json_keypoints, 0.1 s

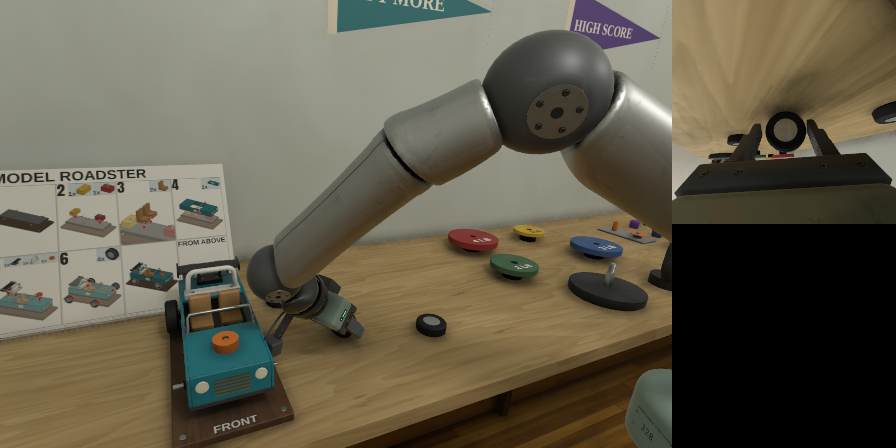R 551 -193 871, -35 -62 -70, 87 -50 1, 64. Base. Camera 504 402 1250, 10 -95 -31, -99 -11 3
{"arm": {"points": [593.1, -118.1, 954.4, 514.4, -171.9, 870.3, 587.1, -213.7, 870.8]}, "base": [0.0, 0.0, 0.000]}

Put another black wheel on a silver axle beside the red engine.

{"arm": {"points": [580.1, -142.8, 973.2, 513.2, -174.3, 869.8, 585.9, -216.2, 869.6]}, "base": [-0.1, 0.0, 0.000]}
